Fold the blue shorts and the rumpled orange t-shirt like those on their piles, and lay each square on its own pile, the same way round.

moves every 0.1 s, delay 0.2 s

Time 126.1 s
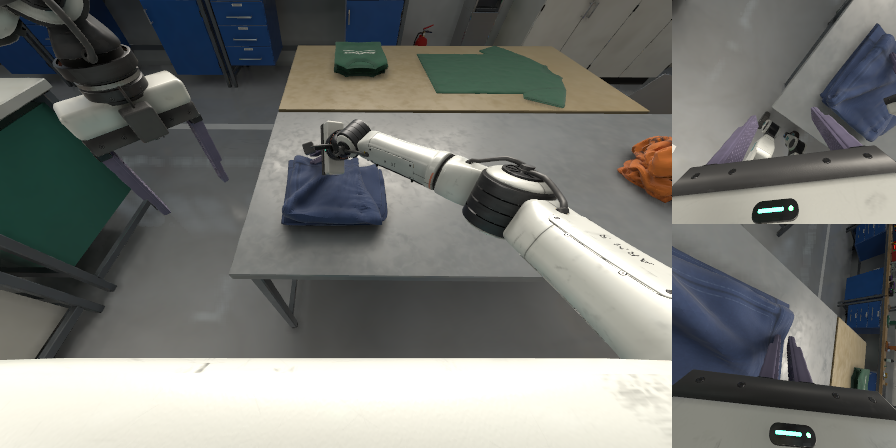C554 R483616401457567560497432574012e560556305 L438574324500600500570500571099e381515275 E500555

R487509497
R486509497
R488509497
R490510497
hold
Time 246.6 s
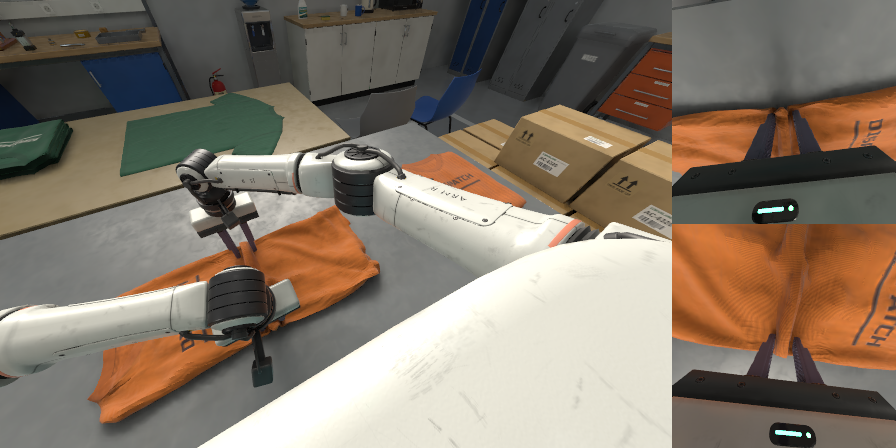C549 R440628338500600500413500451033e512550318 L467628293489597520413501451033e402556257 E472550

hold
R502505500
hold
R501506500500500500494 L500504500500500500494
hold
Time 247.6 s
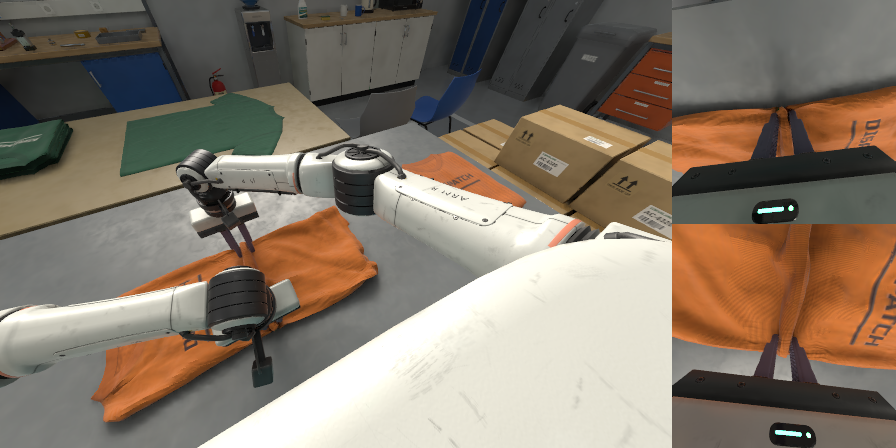C549 R440628338500600500413500450015e512550319 L467628293489597520413501451015e402556257 E472550

hold
R502506500499500499492 L499505500499499500492
R502506500499500499492 L499505500499499500492
hold
R501505500 L499504499
hold
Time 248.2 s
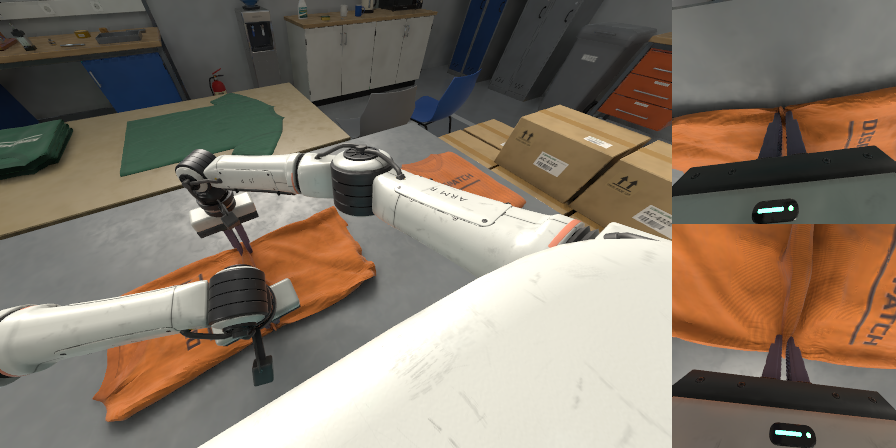C549 R440628338500600500413500450008e511550318 L467628293489597520413500451008e402556257 E472550

L499504500
hold
hold
R501506500
hold
hold
R501505500 L499505500
hold
hold
L499504500
hold
hold
hold
hold
hold
R501506500
hold
hold
R501505500 L499505500
hold
hold
L499504500
hold
R501506500
hold
R501505500
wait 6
L499505500
hold
R501506500 L499504499
hold
hold
L499505500
R502505500
hold
L499504500
R501506500
hold
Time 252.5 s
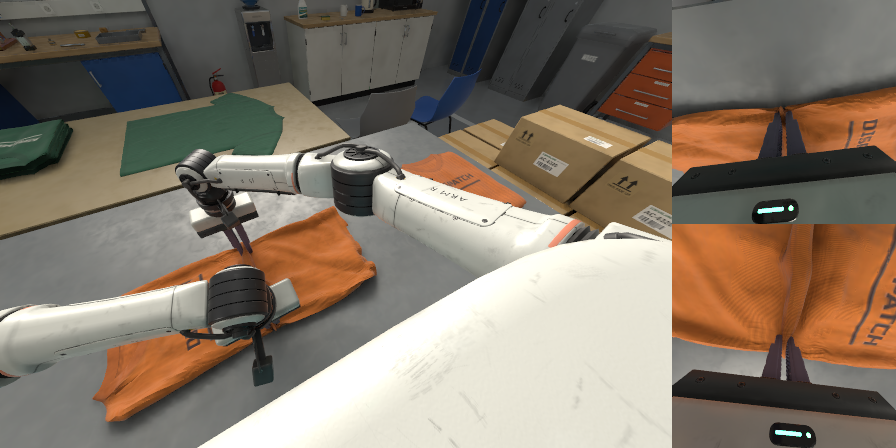C549 R440628338500600500413500450008e512550318 L467628293489597520413500451008e402556257 E472550

hold
R501505500
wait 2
R501500500 L499499499
R501493500500501500500 L499492499
R501483500 L500483500
R501475500 L500476500500501500500
R501473500 L500474499
R500473500 L500474499
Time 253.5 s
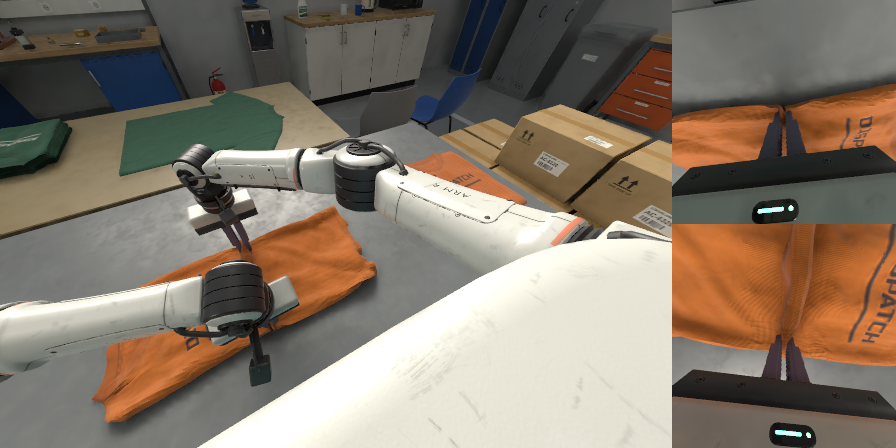C549 R441626338500600500413500451008e513548319 L467625292489598519413500450007e402554257 E472550

R500474500 L500473500500500501500
R501474500500501500500 L500473499500501501500
R501473501499503500500 L500474499500503500500
R502474501499503500500 L499474499500503500500
R502474500500503500500 L498474499499503500500e498483501
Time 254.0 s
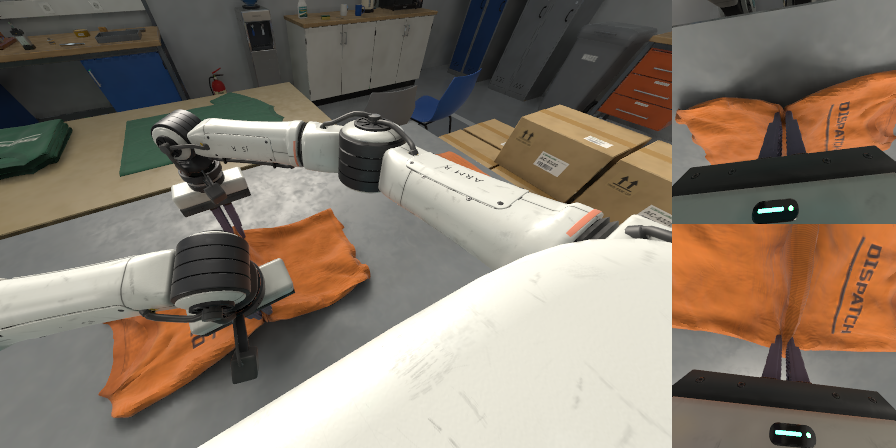C549 R441611338500600500413500451008e514541322 L467610292489597520413500451007e402547258 E472550

R503474500500504499500 L498474499499504500500e496474500
R503474501499504499500 L499474499500504500500e495469499
R503474501499503500500 L499474498500503500500
R504474501499503500500 L499474498499503500500
R505473501499503499500 L498474499499503500500e498478497
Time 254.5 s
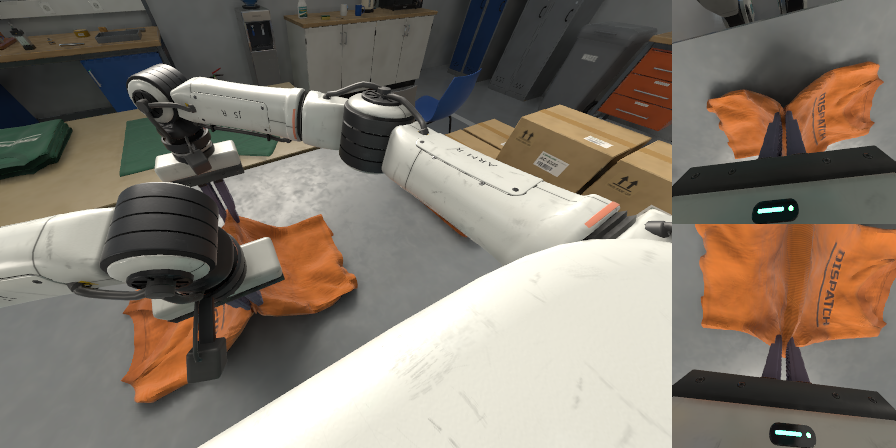C549 R442595338501600499409500458008e515534323 L466594291491597520409500458007e400535259 E472550

R505474501500504499500 L497474499499503500500e498471495
R504474500500504500500 L498474498500503500500e497475494
R505474501499503500500 L498474498500504500500
R506474502499503500500 L498474498499504500500
R506474502499504499500 L497474499499503500500e498480493
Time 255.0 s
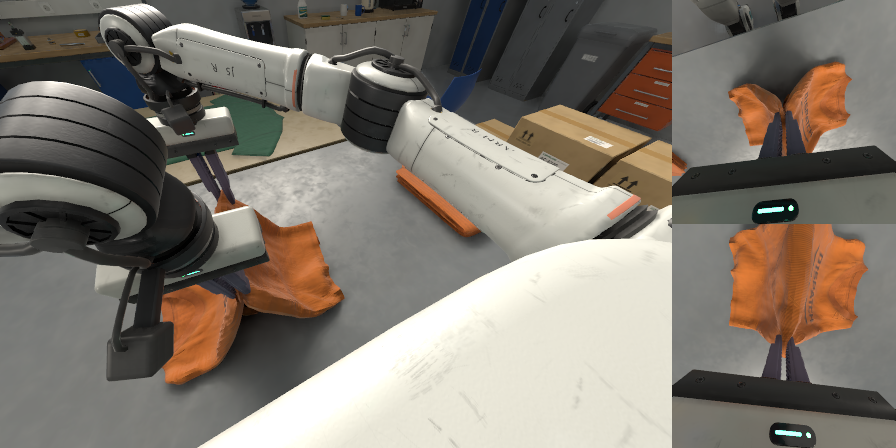C549 R445580339501600498407500464008e516526323 L465580290492598520407500463007e398522256 E472550

R506474502499504499500 L497475499500504500500e498475490
R506475501499505501500 L497475498500506501500e499478491
R507475502499507502500e509483502 L496475498500507502500
R508475503499508502500e510482502 L496475500500508502500e500482491
R508475503498509503500e511483502 L495475500499509503500e501478490
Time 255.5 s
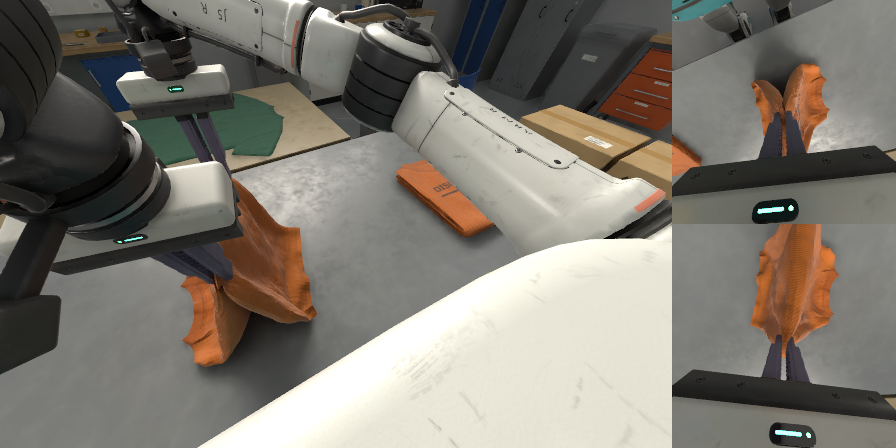C549 R448565340501600496404499471008e517519323 L463565289493598520404499472007e398511252 E472550

R508475503498509503500e512484502 L494475500499509503500e502481491
R509475504498509503500e512486502 L494476501500509503500e501482490
R510476504498509503500e512488502 L493476502500509503500e501480487
R510477504498509503500e513487501 L492476503500509503500e502479486
R511477504498510503500e514485501 L491477503500510504500e502481486
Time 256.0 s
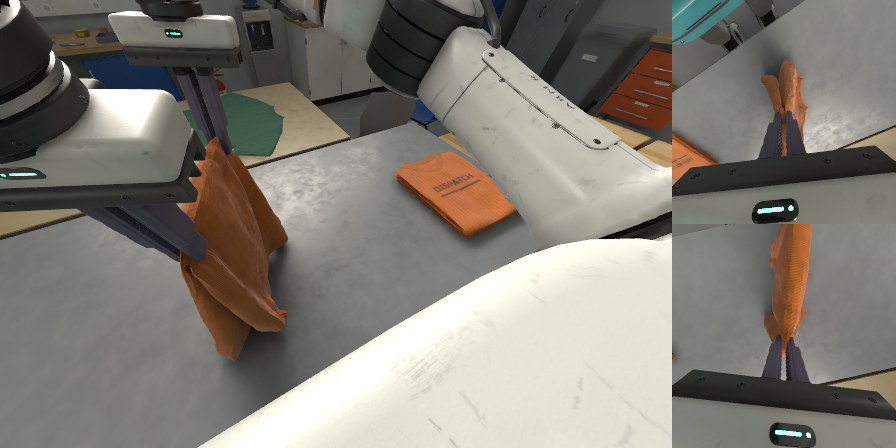C549 R452552342494600493401493488007e523510324 L460551289492597521401494488007e398501247 E472550

R511477504497510503500e515487501 L490477504500510504500e502486489
R512479504497510503500 L490478505500510504500e501488490
R511481504498510503500 L490480506500510503500e501488489
R511483503498510504500 L489484506500510503500e500491491
R510486503498510504500 L489487506501510504500e500492491
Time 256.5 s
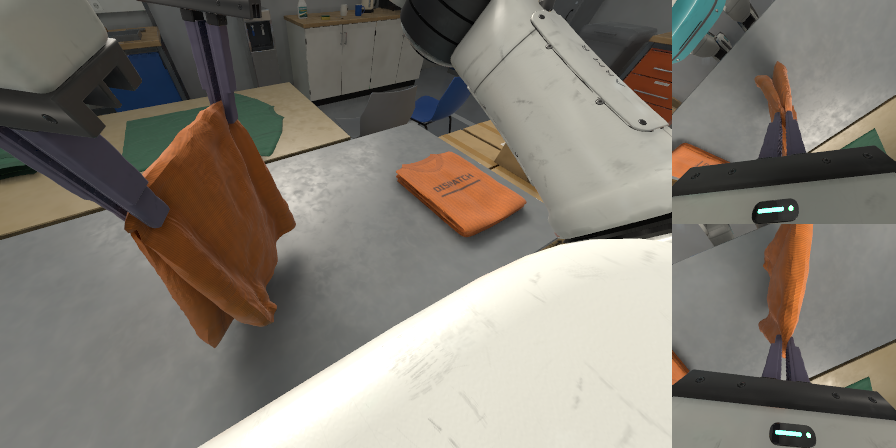C549 R458539344487599491401487507007e531503324 L455538291489597522401487507007e399492240 E472550

R508491503499510504500 L491491506502510505500e501491490
R506495502501509505500 L493494505502510505500e500495492
R506496501502509505500 L493496505503510505500e498499495
R505496501503509505500 L493496506504509505500
R505496500503509505500 L493496506504509505500
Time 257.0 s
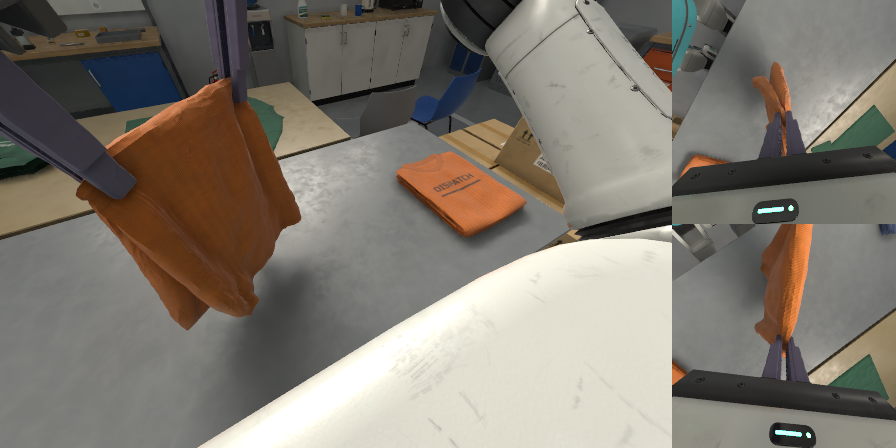C549 R463532346477597493406480526007e541501327 L450532294487596526406480526007e399487236 E472550

R505497500503509505500 L493497506504509505500
R505497501503509506500 L493497507504509505500
R505497500503509506500 L492497508504510505500
R505497500503509505500 L492497509504510505500
R504497500503509505500 L491497509504509505500
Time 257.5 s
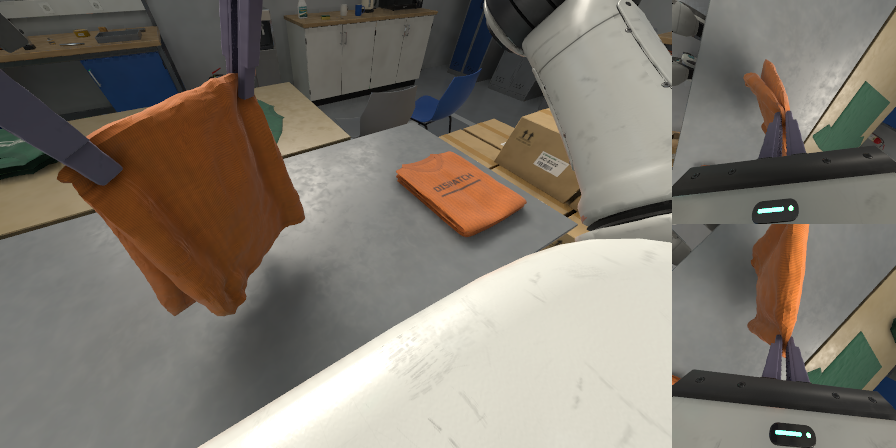C549 R466531346467594503414468540007e553502329 L446530298483592536414469540007e397488233 E472550

R504497500502509505500 L491497510503509505500
R505497500502508506500 L491497510503509505500
R505498500503508506500 L491497511504509505500
R505498500503509505500 L491498511504510505500
R504498499503509505500e511503500 L490498511504510505500
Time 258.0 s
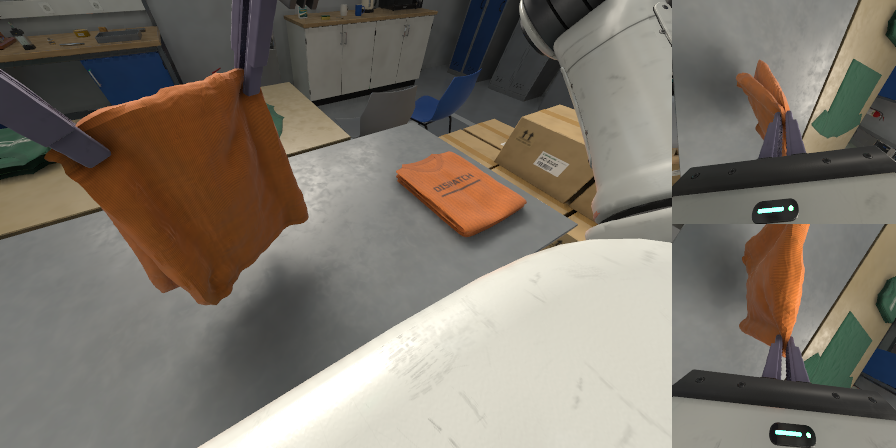C549 R468529346460591514425459551007e563503330 L442529303482588544425459551007e394491232 E472550

R505498500503509505500e511504500 L490498512504509505500
R505499500503509505500 L490498512504509505500
R505498499503509505500 L490499513504509505500
R504498498503509505500 L489499513504509505500
R504499499503509506500 L489499513504509505500
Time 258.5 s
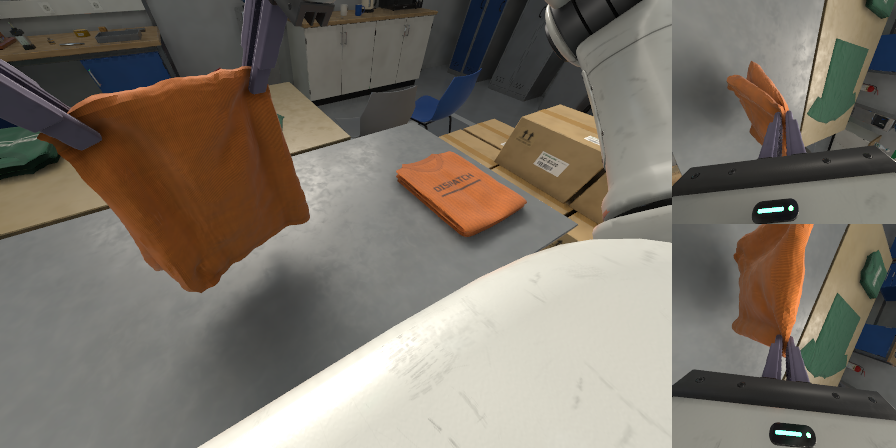C549 R471528346454584528441447561007e570504329 L436527310483582554441447561007e390495229 E472550

R504499499503509506500 L489499513504509505500
R504499500503509505500 L490499513504509504500
R503500499503507504500 L492499511503508503500
R502500499502505503500 L493499508502505503500
R502500500 L497499504502503502500
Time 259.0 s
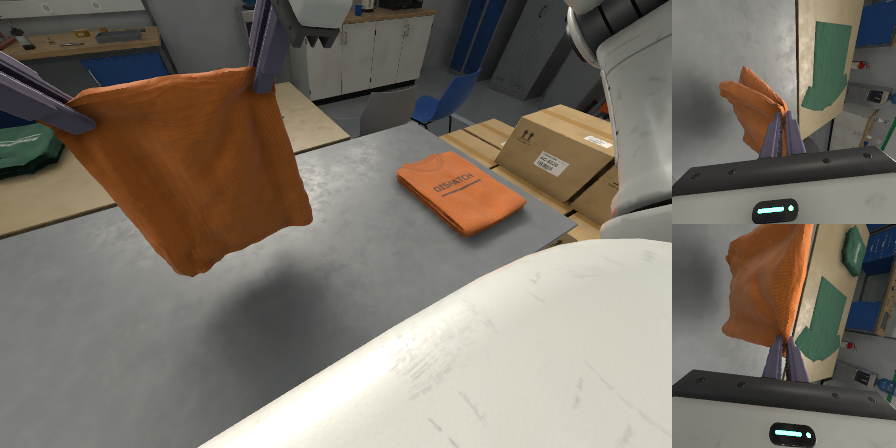C549 R474527345451577541458438566007e575504328 L430527317486577563458438566007e386500227 E472550

hold
L500500500
hold
hold
hold
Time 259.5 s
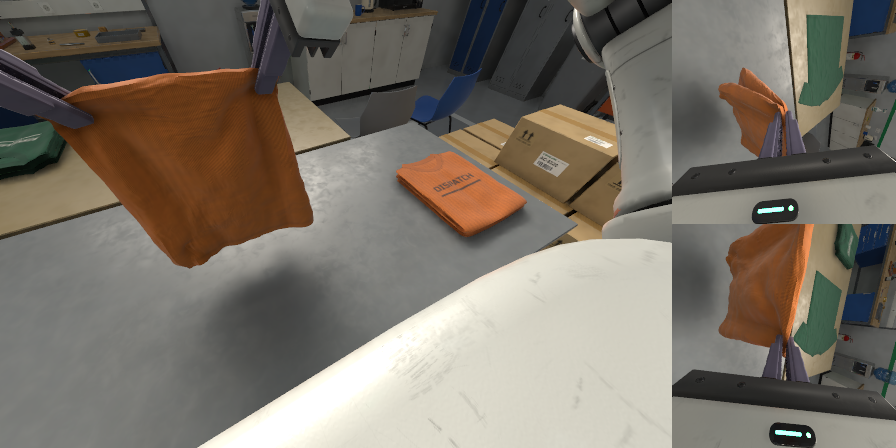C549 R474527345451575545463436567007e576504328 L428527319488575565463435567007e385502226 E472550

hold
hold
E503500
E521497
E550491
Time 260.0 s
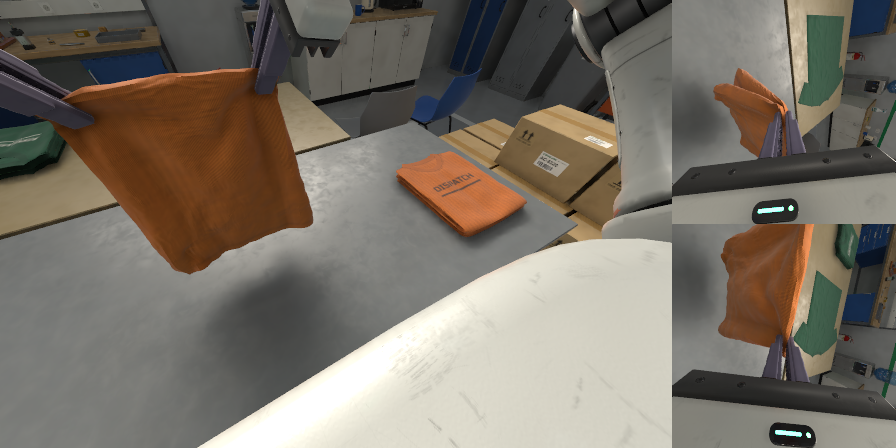C549 R474527345451575545462436567007e576504328 L428527319488575565463435567007e385502226 E472550

E579486
E593483
E586485
E559489
hold
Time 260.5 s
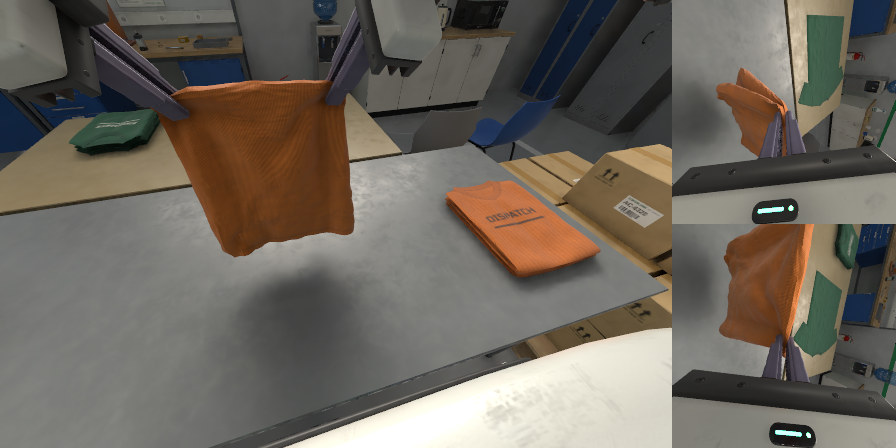C547 R500528348462575554478436574007e595505309 L449527333503575567479435573007e387502252 E485548

hold
hold
hold
hold
hold
